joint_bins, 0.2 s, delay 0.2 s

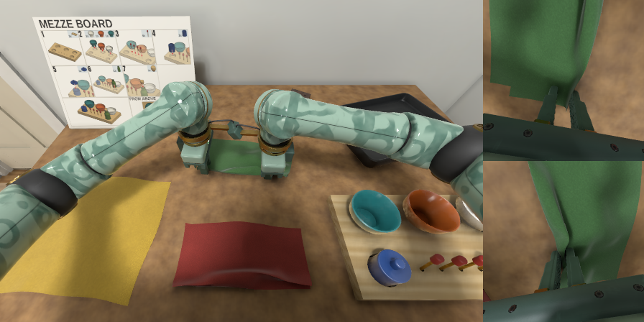R joints 87 24 -83 104 107 -114 30, 497 -69 14, 10 -1 -100, 99 -7 10, 11. L joints 70 23 -59 101 109 -137 20, 518 98 13, 7 -1 -100, -99 9 -7, 20. Torso joints 214. Base. Head 0 52. Camera 196 0 441, 62 0 -78, 0 -100 0

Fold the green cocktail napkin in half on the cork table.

128 128 128 128 128 128 127 15 128 128 128 127 128 128 127 37 128 128 128 128 128 128
